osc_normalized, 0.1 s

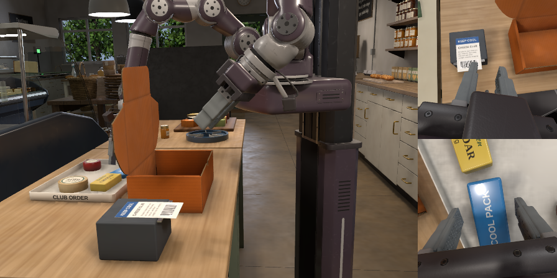R 475 -106 44, 15 26 -95, 86 -50 0, 80. L 294 378 238, 64 -30 -71, -53 -84 -12, 30. Base. Camera 420 1082 351, -18 -96 -21, -98 19 -3

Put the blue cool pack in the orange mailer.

[0.001, 0.003, -0.040, 0.000, 0.000, 0.000, -0.70, 0.000, 0.000, 0.000, 0.000, 0.000, 0.000, 0.36, 0.000, 0.000, 0.000]
